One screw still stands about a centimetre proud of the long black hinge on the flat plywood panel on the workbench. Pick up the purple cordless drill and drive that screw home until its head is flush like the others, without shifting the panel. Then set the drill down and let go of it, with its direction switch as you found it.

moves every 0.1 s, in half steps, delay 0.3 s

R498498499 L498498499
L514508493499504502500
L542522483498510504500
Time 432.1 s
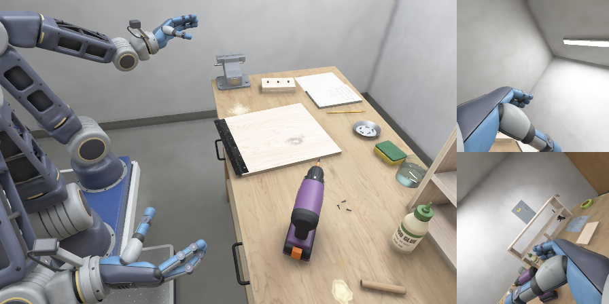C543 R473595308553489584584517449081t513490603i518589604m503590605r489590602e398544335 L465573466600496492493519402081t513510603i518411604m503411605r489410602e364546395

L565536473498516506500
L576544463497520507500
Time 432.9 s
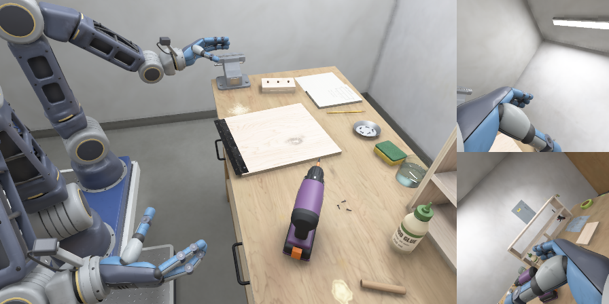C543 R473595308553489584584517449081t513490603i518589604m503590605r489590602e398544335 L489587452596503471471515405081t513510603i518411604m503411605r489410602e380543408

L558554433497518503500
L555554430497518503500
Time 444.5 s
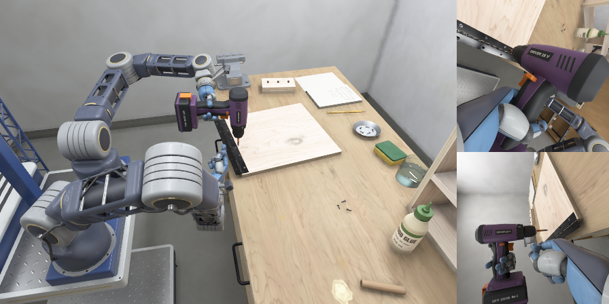C543 R478646411468438572547555568000t527566580i524589604m505534554r491532549e470588329 L477625433504469405485406530022t512477602i517435604m503450604r490445601e389621500

hold
R498498506 L499498497505502498500e504510502
R498498521 L497508497503502497500e506520502
R497498538 L497518497502502494500e504516502
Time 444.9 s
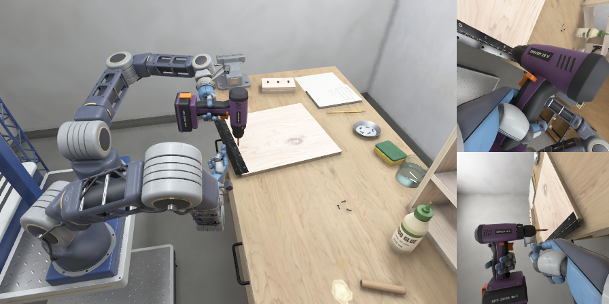C543 R478646411468438572547555568000t527566580i524589604m505534554r491532549e470588329 L477625433504469405485406530022t512477602i517435604m503450604r489445601e389621500

R498498547 L497522497e502510501
R498498547 L498518495503502497500e504504500
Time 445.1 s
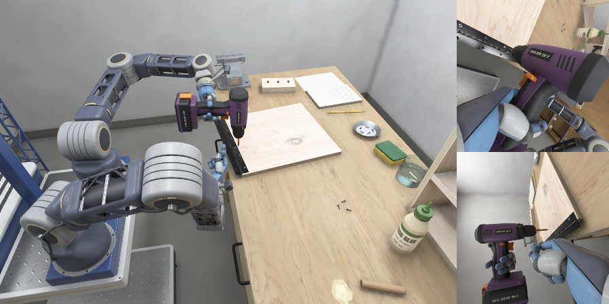C543 R478646411468438572547555568000t527566580i524589604m505534554r491532549e470588329 L477626433503469405485406530022t512477602i517435604m503450604r489445601e390622500

R497498544 L497514497e504504500
R496498540 L497510497e504504500
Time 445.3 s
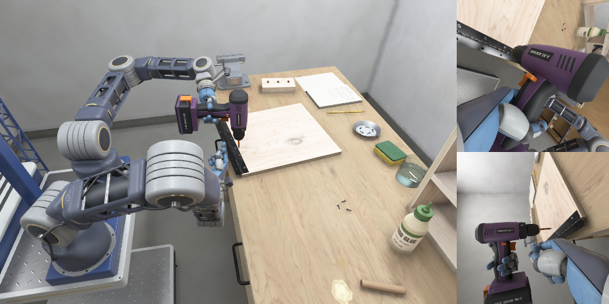C543 R478646415468438572547555569000t527566580i524589604m505534554r491532549e471589332 L477628433502469405484406530022t513477602i517434604m503450604r489445601e390625500

R497498533 L497508497e504502500
R497498527 L497504497e500498500
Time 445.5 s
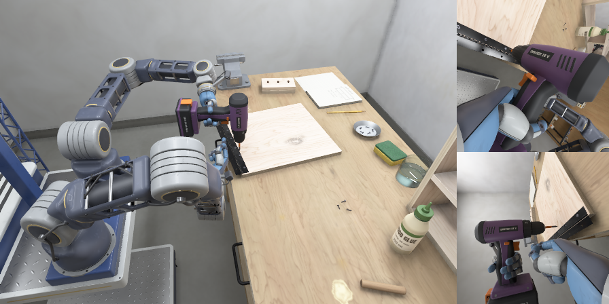C543 R478646421468438572547555569000t527566580i524589604m505534554r491532549e471590335 L477631433501469405483406530022t513477602i517434604m503450604r489445601e390626500

R498498521 Le503492499
R498500514 L498496499
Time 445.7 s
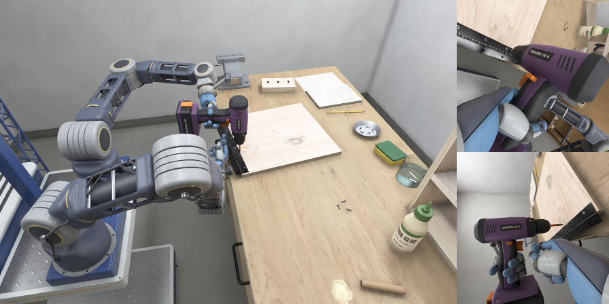C543 R478646425468438572547555569000t527566580i524589604m505534554r491532549e472590338 L477633433501469405483406530022t513477602i517434604m503450604r489445601e390628500

hold
hold
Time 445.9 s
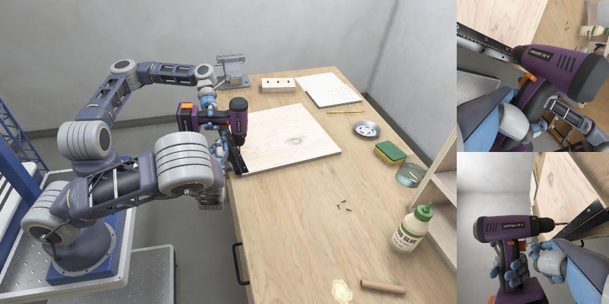C543 R478646428468438572547555569000t527566580i524589604m505534554r491532549e472591340 L477634433501469405483406530022t512477602i517434604m503450604r489445601e390628501

hold
hold
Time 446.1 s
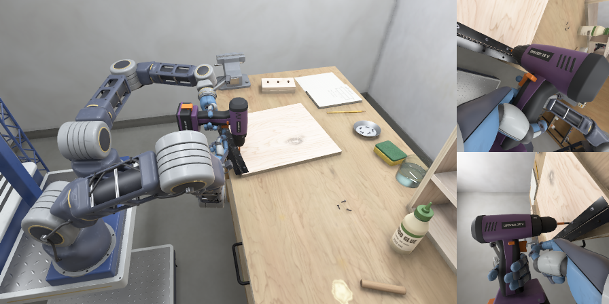C543 R478647430468438572547555569000t527566580i524589604m505534554r491532549e473591341 L477635433501469405483406530022t512477602i517434604m503450604r489445601e390628501

hold
L497494497
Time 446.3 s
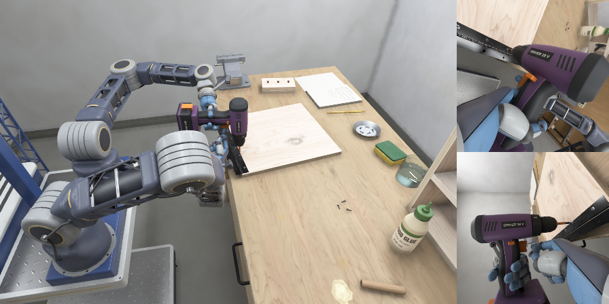C543 R478647430468438572547555569000t527566580i524589604m505534554r491532549e473591341 L477635433501469405483406530022t512477602i517434604m503450604r489445601e390628501

L495494496
L495494496
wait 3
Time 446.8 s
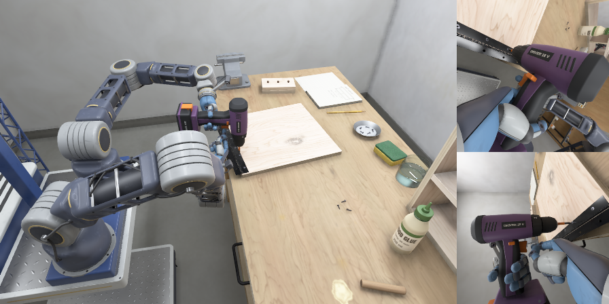C543 R478647430468438572547555568000t527566580i524589604m505534554r491532549e473591341 L477635433501469405483406530022t512477602i517434604m503450604r489445601e390628501

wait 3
L497494497
L497496497
hold
L499496497
L499496497
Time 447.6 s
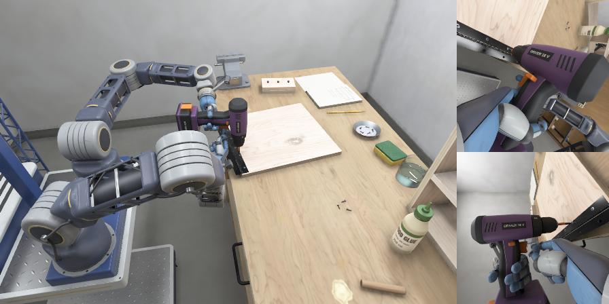C543 R478647430468438572547555568000t527566580i524589604m505534554r491532549e473591341 L477635433501469405483406530022t512477602i517434604m503450604r489445601e389628501

L499498497t500479494i501514498m501507498r501506498
hold
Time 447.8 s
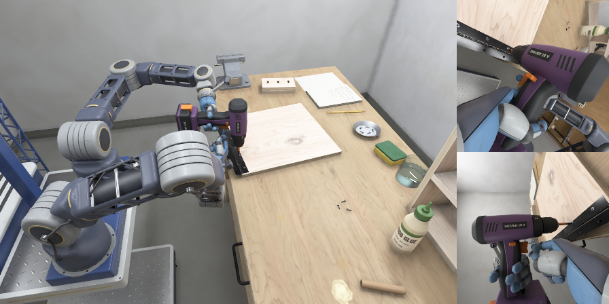C543 R478647430468438572547555568000t527566580i524589604m505534554r491532549e473591341 L477635432501469405483406530022t512477602i517434604m503450604r489445601e389629501

R498498499 L499498497
L499498497
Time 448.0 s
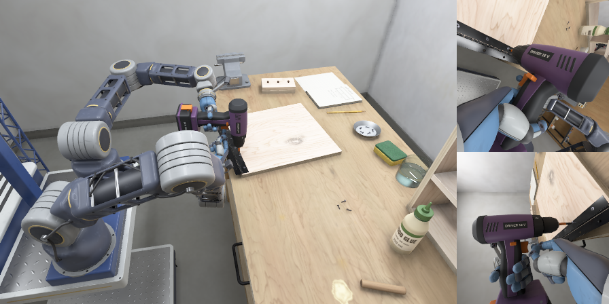C543 R478647430468438572547555568000t527566580i524589604m505534554r491532549e473591341 L477636432501469405483406530022t512477602i517434604m503450604r489445601e389629501

hold
L499500497t500478493m500508498r500504499
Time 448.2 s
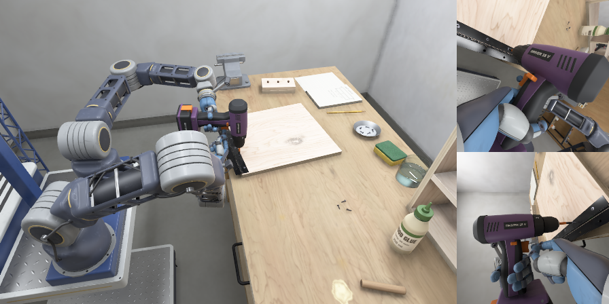C543 R478647430468438572547555568000t527566580i524589604m505534554r491532549e473591341 L477636432501469405483406530022t512477603i518435604m504449604r490446600e389629501

hold
L500500500
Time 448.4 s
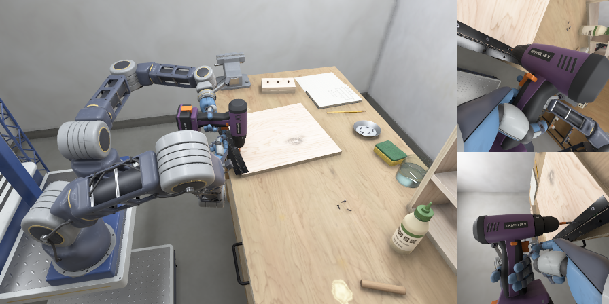C543 R478647430468438572547555569000t527566580i524589604m505534554r491532549e473591341 L477636432501469405483406530022t512477603i518436604m504449604r490446600e389629501

hold
hold
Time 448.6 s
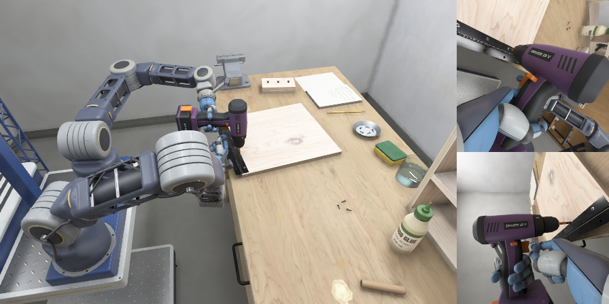C543 R478647430468438572547555569000t527566580i524589604m505534554r491532549e473591341 L476636432501469405483406530022t512477603i518436604m504449604r490446600e389629501

hold
R496488498
R494480498
R497478497 L501500498502502501500
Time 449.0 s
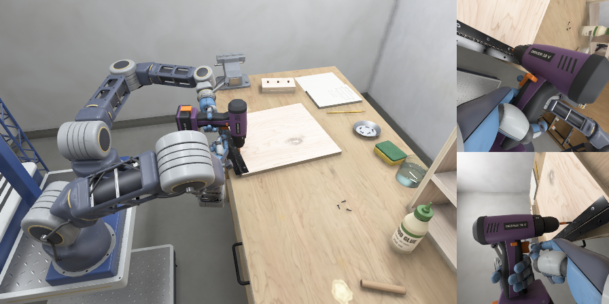C543 R478647430468438572547555569000t527566580i524589604m505534554r491532549e473591341 L476636432501470405483406530022t512477603i518436604m503449604r489446600e389629501

R498478499i501502498 L501500498501502503500
R498476499i502501498
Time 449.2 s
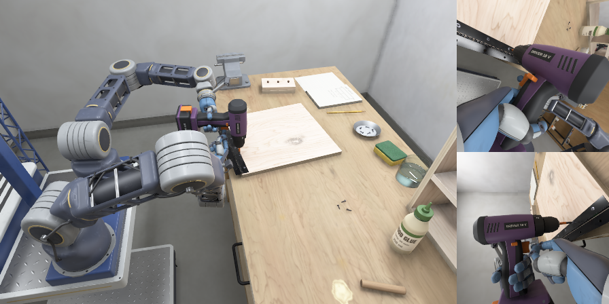C543 R478646430468438572547555568000t527566580i524589604m505534554r491532549e472591341 L476636432501470405483406530022t512477603i518436604m503449604r489446600e389629501

R497478501i503500498 L500502500499500502500
R497484501 L499504497
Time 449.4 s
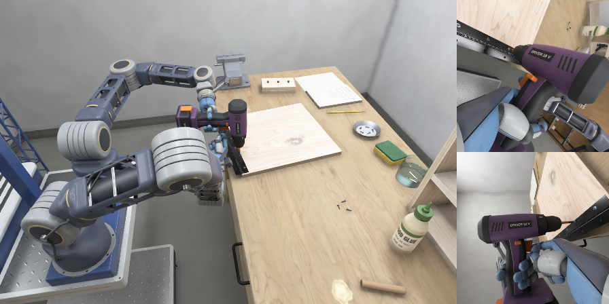C543 R478644430468439572547556568000t527566580i522592603m505534554r491532549e471589341 L477636432501470405484406530022t512477603i518436604m504449604r489446600e389628501

Ri504497499 L499506497
R500494500i506495500 L499506497t502477493i499511499m500508497
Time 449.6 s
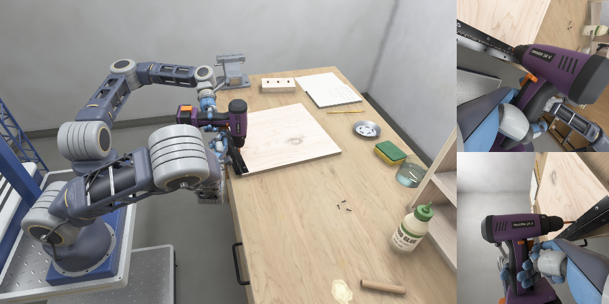C543 R478642430469439573547556568000t527566580i521594602m505534554r491532549e470587340 L477636432501470405484406530022t512477603i518436604m504449604r490446600e390628501

R500496500i507495501
R500498500i507493502 L498508499
